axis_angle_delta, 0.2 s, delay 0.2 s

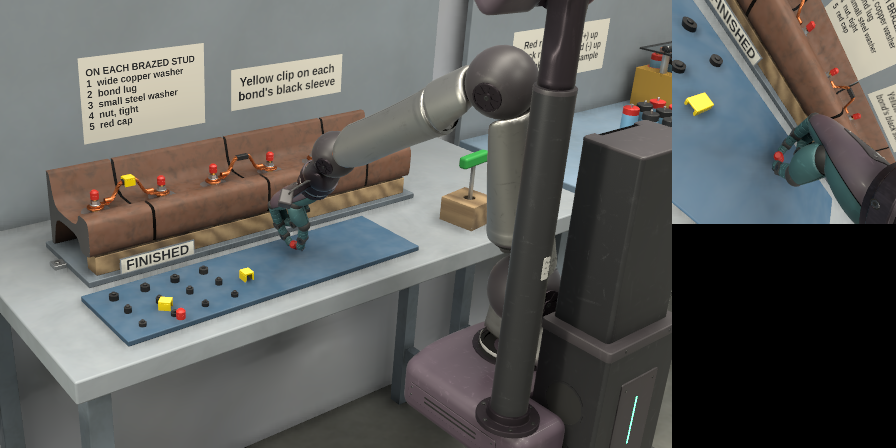R 486 137 834, 5 -22 -97, 97 23 -1, 4, tips 15 32 125, 16 58 126, 7 44 67, -10 42 60, -22 40 54. Base. Camera -712 1003 1539, 71 -57 -41, -61 -79 4

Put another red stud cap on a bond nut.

position: 0.0 -0.2 0.4; rotation: 0.97 0.24 -0.01 19.8; gripper: 0.0; thumb: 0.1 0.5 -0.1; index: 0.1 -0.5 -0.1; middle: 0.0 0.0 0.0; ring: 0.0 0.0 0.0; little: 0.0 0.0 0.0
base: 0.0 0.0 0.0
